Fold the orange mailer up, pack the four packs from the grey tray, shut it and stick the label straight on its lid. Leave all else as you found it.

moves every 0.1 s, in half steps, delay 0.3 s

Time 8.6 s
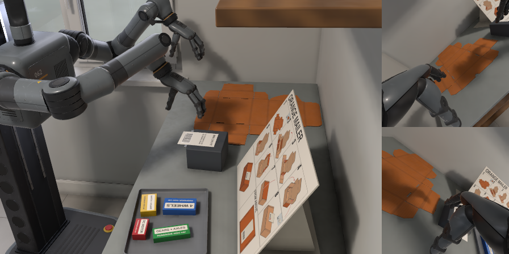C530 R486662563500600500595500468096t517487622i529606624m506607625r482607621e414615495 L486650655500600500405500532096t517513622i529394623m506393625r482393621e404660698

hold
R500496500 L500496500
R500488500e500488500 L500488500e500488500
R500476500e500474500 L500476500e500474500
R499464499e500464500 L499464499e500464500
R499454499e500460500 L497454500e503458500
R500450500e500456500 L500448500e506454500
R500452500e500454500 L500450500e504454501
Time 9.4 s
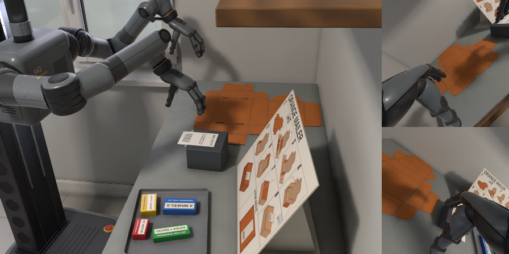C530 R486657563500600500595500468096t517487622i529606624m506607625r482607621e414610495 L486645655500600500405500532096t517513622i529394623m506393625r482393621e404655698

R500460500e500460500 L500460500e500460500
R500462500e500462500 L500464500e499462499
R500460500e500460500 L500460500e499460499
R500454500e500456500 L500454500e500456500
R499456501e500456500 L499454499e500456500
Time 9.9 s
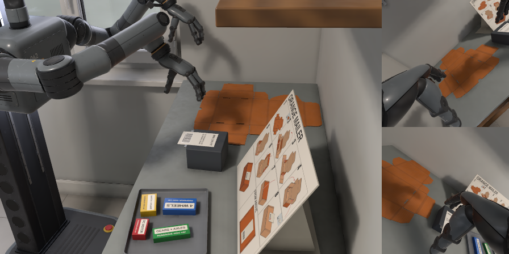C530 R486645563500600500595500468096t517487622i529606624m506607625r482607621e414599495 L486633655500600500405500532096t517513622i529394623m506393625r482393621e405644698

R499456501e500456500 L499458499e499456501
R500460500e500458500 L500460500e499458501
R501460499e500460500 L500460500e500460500
R500460500e500458500 L500458500e500460500
R499460499e500460500 L500460500e500460500
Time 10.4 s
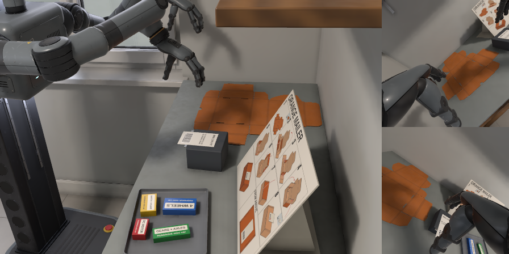C530 R486633563500600500595500468096t517487622i529606624m506607625r482607621e414587495 L486621655500600500405500532096t517513622i529394623m506393625r482393621e405632699

R499460499e500460500 L500460500e500460500
R500460500e500460500 L500460500e500460500
R500466500e500462500 L500466500e497464500
R500474500e500468500 L500476500e493470499
R500486500 L499488499e493482499
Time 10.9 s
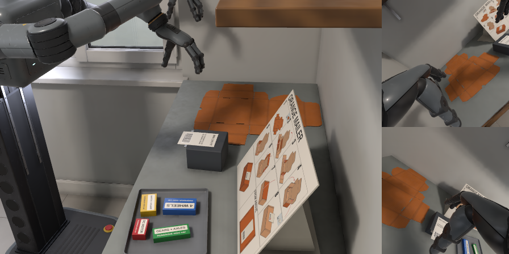C530 R486622563500600500595500468096t517487622i529606624m506607625r482607621e414576495 L486610655500600500405500532096t517513622i529394623m506393625r482393621e405621699

hold
hold
hold
hold
hold
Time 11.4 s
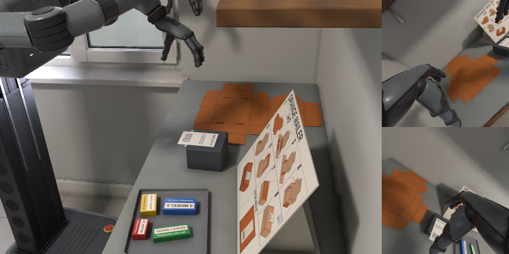C530 R486619563500600500595500468096t517487622i529606623m506607625r482607621e414571495 L486607655500600500405500532096t517513622i529394623m506393625r482393621e403616698

Lm500502500
L500498500m500519499r501511502
Lm500544486r504542495
Li500501500m500556464r505564468
Lm500544457r504554450
Lm500521467r501527455
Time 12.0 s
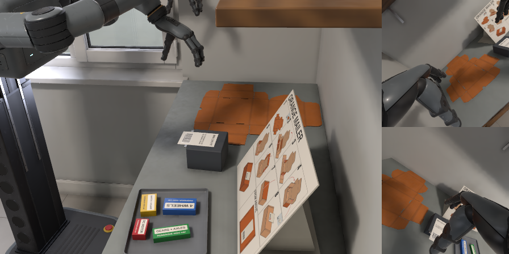C530 R486619563500600500595500468096t517487622i529606623m506607625r482607621e414571495 L486606655500600500405500532092t517513622i529394623m506413623r483407623e404616698

hold
Lm500502493r500501492
Lm500500495r500499495
Rm500498500 Lr500499496
Rm500481499r501490501
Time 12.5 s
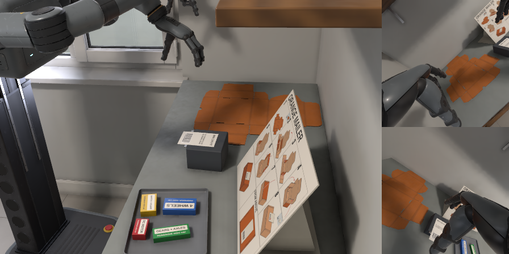C530 R486618563500600500595500468096t517487622i529606623m506607625r482607621e414571495 L486606655500600500405500532070t517513622i529395624m506457578r487461571e404616698

Rm500456486r504458495
Ri500499500m500444464r505436468
Rm500456457r504446448
Rm500479467r501474452
hold
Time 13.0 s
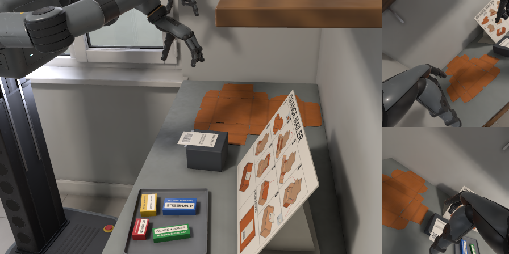C530 R486618563500600500595500468081t517487622i529606624m506564611r486566616e414571495 L486606655500600500405500532071t517513622i529395624m506456575r487460567e404616698

Rm500498493r500500492
Ri500499501m500500495r500500497 Li500501501
R490506488t500506502i499489502r500500499 L493510487500510500500t500494502i499511502
R475516471t500511502i498483500 L481528468499524499500t500489502i498517500
R465522459t500512502i499486499 L475538454499532499500t500488502i499514499
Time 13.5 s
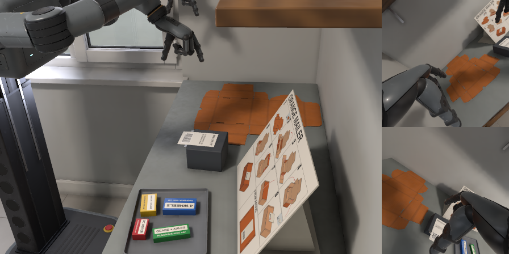C530 R486618563500600500595500468071t517487622i529605624m506543577r487540567e414571495 L486606655500600500405500532071t517513622i529395624m506456575r487460567e404616698

R462524456t500511500i499490493 L472538451499536499500t500489500i499510493
R463524457t500510495i499490487 L472540451497536500500t500490495i499510487
R465524459t500509491i499489486 L475542454497536500500t500491491i499511486
R465524459t500511485i500497493 L475542454499536499500t500489485i500503493
R463524457t500510487i500497496 L475542454499536499500t500490487i500503496
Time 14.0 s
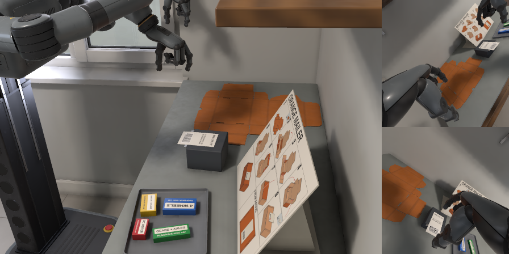C530 R478624553500600500595500468044t517503623i527583619m506544575r487540567e406573485 L480616644501600498418502557044t517497623i527417619m506456575r487460567e399623696

R463522457t500504500i500497498r500500499 L475540451497534500500t500496500i500503498r500500499
R463524457t500510502i499487494m500500497r500500497 L473540453497534500500t500490502i499513494m500500498r500500497
R465524459t500500499i500499499m500500501r500501500 L473540453499536499500t500500499i500501499m500500501r500499500
R465524459t501508495i500494499m500500499r500500499 L475540454499536499500t501492495i500506499m500500499r500500499
R463524457t500494497i501506503m500500502r500500502 L475540451497536500500t500506497i501494503m500500501r500500502
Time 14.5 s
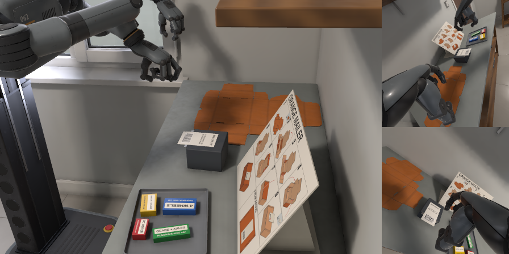C530 R468631541500600500595500468027t517516613i526573608m506544574r487540566e395574474 L473627631501600497442503581026t517484613i526427608m506456574r487460566e396627694

R463524457t500496500i500502501 L473540453497536500500t500504500i500498501r500500501
R465524459t500497498i501505501 L475540454499534499500t500503498i501495501r500500501
R465524459t500500498 L475540454499534499500t500500498
R465524459i500502500 L475540454500536500500
R465522459 L473540453497536500500i500499500
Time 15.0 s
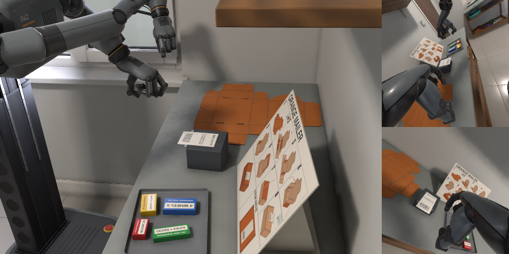C530 R458637530500600500595500468027t517515609i526574609m506544575r487540567e382575466 L466639618500600495472505596027t517484609i526426609m506456575r487460567e397629692

R465522459 L475542451497536500500
R463524457 L475540451499536499500
R463524457 L473540453499534499500
R463524457 L473540453497534500500
R469520463 L478534460497530500500
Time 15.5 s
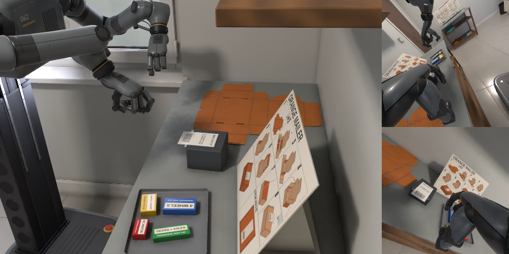C530 R448644518500600500595500468027t517516608i527576609m506544575r487540567e367573461 L459650605499600494506506600027t517484608i527424609m506456575r487460567e402631689

R475516471 L482528469499526499500e518514478
R485510483 L488518481499516499500
R494504495
hold
hold
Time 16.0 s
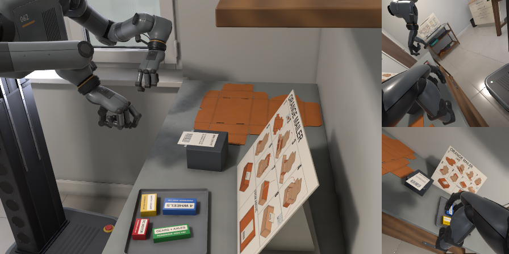C530 R441649509500600500595500468027t517516608i527576609m506544575r487540567e356571459 L453659595498600493531507595027t517484608i527424609m506456575r487460567e407634684

hold
R499500501
R496502507506502500500
R492504520516506501500
R488506533526510502500 L500500500
R484508546533514503500
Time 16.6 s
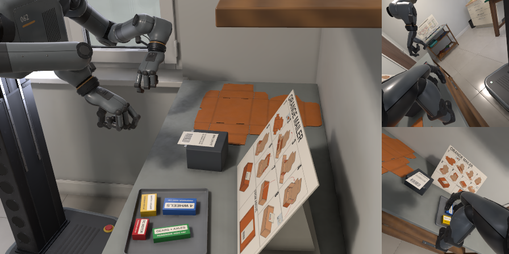C530 R440649510500600500595500468027t517516608i527576609m506544575r487540567e355571459 L453659595498600493531507595027t517484608i527424609m506456575r487460567e407634684

R480506556543518504500
R476502566554522507500
R475494576563530510500
R475484581570536514500e484518499
R478474581577542518500e476520496
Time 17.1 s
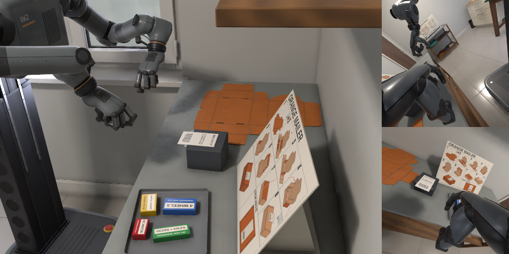C530 R436650522499595530590514458027t517516608i527576609m506544575r487540567e353573459 L453659595498600493531507595027t517484608i527424609m506456575r487460567e407634683

R485462577584550522500e474520498
R493448571593560527500
R502436557599566533500
R514432535602572538500
R526432513606578545500e470516502
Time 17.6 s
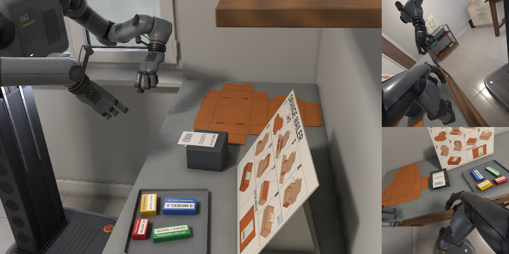C530 R431642546511553584564561453027t517516608i527576609m506544575r487540567e348577459 L453659595498600493531507595027t517484608i527424609m506456575r487460567e407634683

R536436488610584549500e466520501
R544444462613586549500
R552454445609582545500
R560460436600574537500
R565464432588566523500e492566503
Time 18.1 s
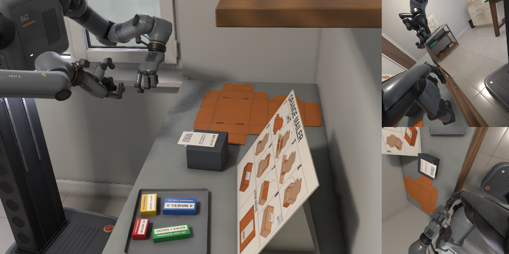C530 R440622550569484570511599511027t517516608i527576609m506544575r487540567e340580459 L453659595498600493531507595027t517484608i527424609m506456575r487460567e407634683

R566472427575558516500e496584507
R560488422567554517500e500586511
R552506419560552521500e502586516
R540530417557550527500e498588523
R526554423555548532500e495588528
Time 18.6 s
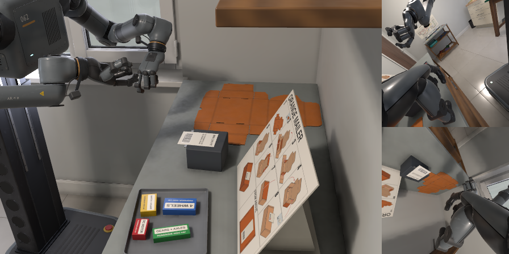C530 R457612529598479496516562577027t517516608i527576609m506544575r487540567e339595460 L453659595498600493531507595027t517484608i527424609m506456575r487460567e407634683

R511574433555544538500e495582534
R499588446554538542500e494576536
R486592462548532545500e495568537
R475592477547526550500e497558535
R467584491544520550500e501546531
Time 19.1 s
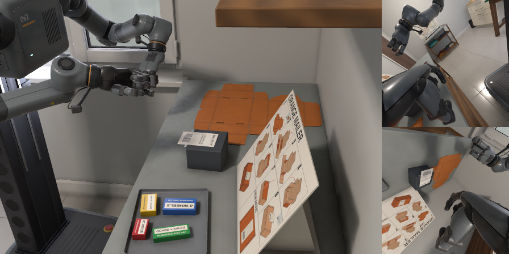C530 R465627507586522454541525588027t517516608i527576609m506544575r487540567e337617468 L453659595498600493531507595027t517484608i527424609m506456575r487460567e407634683

R462574505540514548500e504538525
R457560517537508549500e509530522
R454548525535504547500e510524518
R451538531532498544500e510520515
R451528537531494540500e510520515
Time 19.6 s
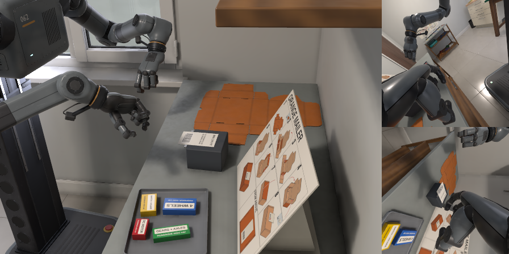C530 R455651504554574459550510586027t517516608i527576609m506544575r487540567e337629476 L453659595498600493531507595027t517484608i527424609m506456575r487460567e407634683

R453516538528490535500e509518514
R454508537523488530500e509514514
R459502535522488526500e507512513
R464498529520488522500e509512511
R468496525518488519500e509510508
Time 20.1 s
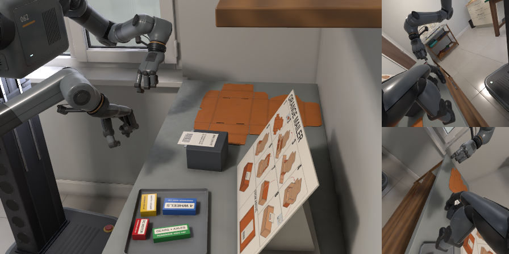C530 R441660514523596486543503590027t517516608i527576609m506544575r487540567e339634480 L453659595498600493531507595027t517484608i527424609m506456575r487460567e407634683

R474494522515490517500e507508507
R479494516512492511500e506506505
R485496510507494507500e504504504
R492498506504496504500
R497498503503498503500
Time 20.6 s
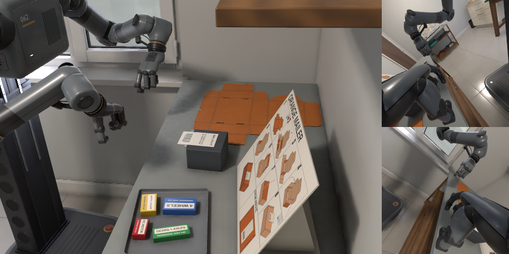C530 R431660522505600504534495594027t517516608i527576609m506544575r487540567e340637482 L453659595498600493531507595027t517484608i527424609m506456575r487460567e407634683

hold
hold
hold
B501500506
B504500519
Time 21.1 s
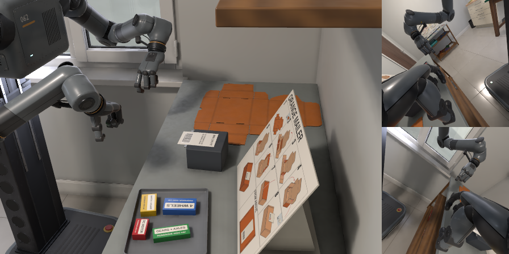C530 R430659523502600507532493595027t517516608i527576609m506544575r487540567e341637483 L453659595498600493531507595027t517484608i527424609m506456575r487460567e407634683

B507500535
B509500550
R504502504 L503502503 B511501560
L499500504 B514501568
B515501571
